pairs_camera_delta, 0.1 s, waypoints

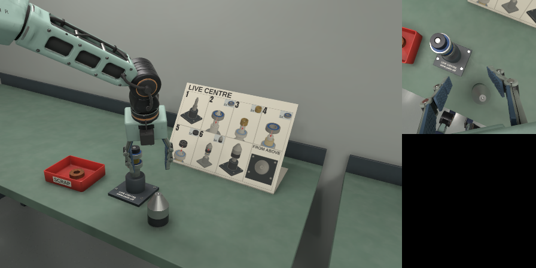R -139 81 864, -6 70 71, 98 -8 16, 82. Base. Camera 582, 5 -91 -41

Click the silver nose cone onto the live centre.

position x=+27 y=+45 z=-25 rotation rx=+8.6 ry=+8.2 rz=+7.6 | base forward=+0 left=+1 turn_left=+0.1
